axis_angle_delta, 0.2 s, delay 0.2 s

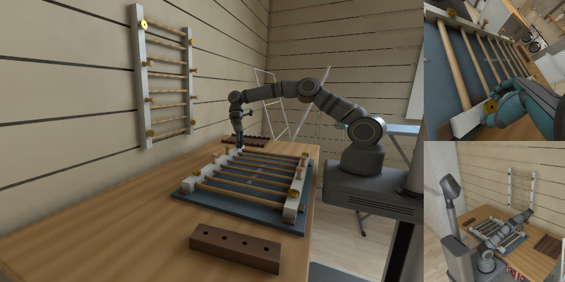R 536 54 62, 6 -12 -99, -44 89 -13, 37, tips 13 15 105, 20 64 105, 6 64 105. Base. Camera 207 930 309, 46 -85 -24, -88 -47 0

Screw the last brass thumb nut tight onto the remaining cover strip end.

position: 0.1 0.2 -0.1; rotation: 0.00 0.01 1.00 39.7; gripper: 3.7; thumb: 0.0 -0.1 0.0; index: 0.0 0.0 0.0; middle: 0.0 0.0 0.0
base: 0.0 0.0 0.0
